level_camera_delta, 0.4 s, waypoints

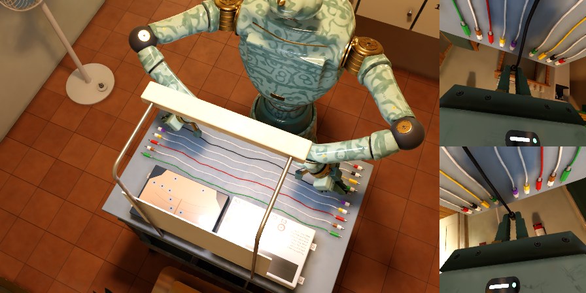R -270 1345 745, -61 74 28, -49 -7 -87, 12. L 342 1337 452, 63 73 -28, 36 6 93, 12. Base. Camera 1429, -5 91 42, 100 5 0

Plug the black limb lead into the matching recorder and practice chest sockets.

R527456455465524481488 L431450486492476539488 B500500500
